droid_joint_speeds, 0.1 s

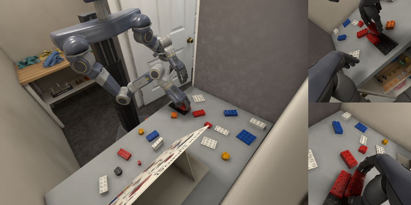R joints -48 34 13 91 -21 -87 34, 500 80 61, 2 19 -98, 100 -3 1, 57, tips 14 11 124, 23 83 125, 6 83 125, -10 43 56, -22 41 51. L joints 90 42 -85 142 42 -94 22, 341 221 98, 0 0 -100, -98 17 0, 96, tips 15 12 123, 21 -106 124, 4 -106 125, -13 -107 122, -28 -104 102. Torso joints 567. Base. Camera 876 -396 651, -59 44 -67, 69 72 -13

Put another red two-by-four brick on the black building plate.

[0.00, 0.00, 0.00, 0.00, 0.00, 0.00, 0.00, 0.56, 0.000, 0.000, 0.000, 0.000, 0.000, 0.000, 0.000, 0.000, 0.000, 0.000, 0.000, 0.000, 0.000, 0.000, 0.000, 0.01, 0.00, 0.00, 0.00, 0.00, 0.00, -0.01, 0.00, 0.000, 0.000, 0.000, 0.000, 0.000, 0.000, 0.000, 0.000, 0.000, 0.000, 0.000, 0.000, 0.000, 0.000, 0.000, 0.000, 0.000, 0.000, 0.00]
